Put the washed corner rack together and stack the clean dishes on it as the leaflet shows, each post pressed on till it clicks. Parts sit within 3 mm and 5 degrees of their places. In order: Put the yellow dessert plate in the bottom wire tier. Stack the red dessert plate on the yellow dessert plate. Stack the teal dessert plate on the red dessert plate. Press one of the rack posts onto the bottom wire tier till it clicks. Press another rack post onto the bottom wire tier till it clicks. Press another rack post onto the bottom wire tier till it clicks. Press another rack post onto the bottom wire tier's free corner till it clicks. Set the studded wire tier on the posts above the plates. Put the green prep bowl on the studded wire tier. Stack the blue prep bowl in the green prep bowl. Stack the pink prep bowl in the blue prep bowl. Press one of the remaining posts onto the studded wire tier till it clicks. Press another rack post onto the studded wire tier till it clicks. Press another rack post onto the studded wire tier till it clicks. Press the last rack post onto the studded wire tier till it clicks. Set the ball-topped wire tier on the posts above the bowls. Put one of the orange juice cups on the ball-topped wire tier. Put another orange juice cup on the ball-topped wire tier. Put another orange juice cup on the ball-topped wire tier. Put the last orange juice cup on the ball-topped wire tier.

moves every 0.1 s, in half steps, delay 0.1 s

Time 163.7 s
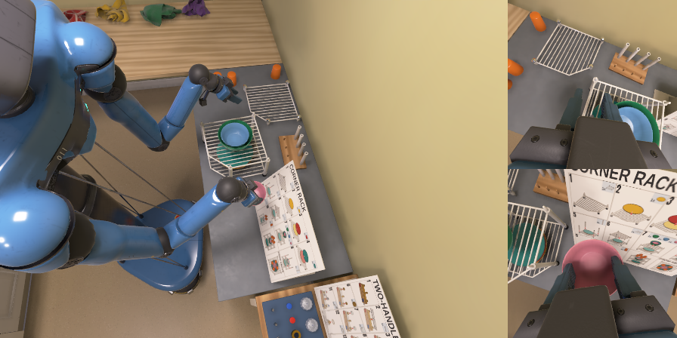C564 R517736340537588529562500422063e440733293 L498726446559577527541500409034e419737395

B501507497
B501508497
B500508496
B500508496
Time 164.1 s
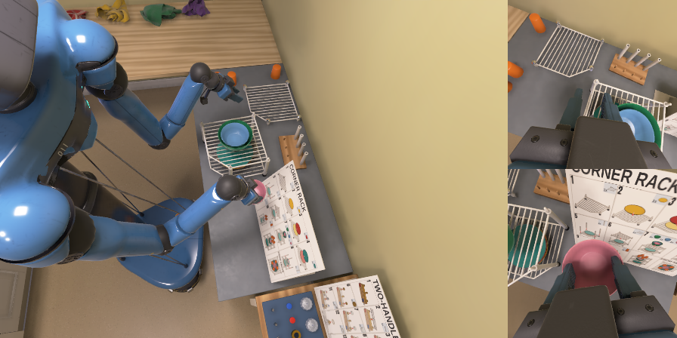C564 R517736342537588529562500421063e440733296 L499726447559577526540500408034e420737398

B500509496
B500509496
B500509495
B501510495
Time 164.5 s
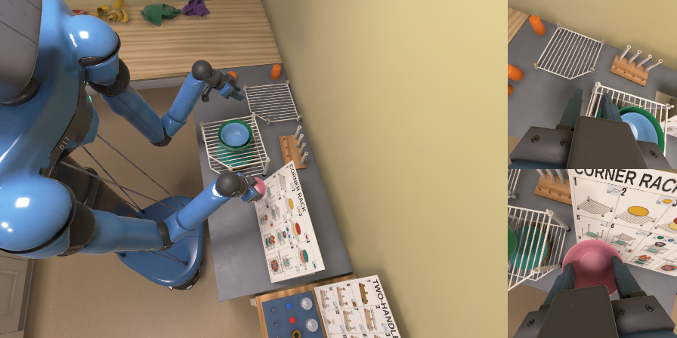C564 R517736344538588529561500420063e439733299 L500726450559577525539500408034e420737402

B501511495
B500510495
B500510495
B501511495
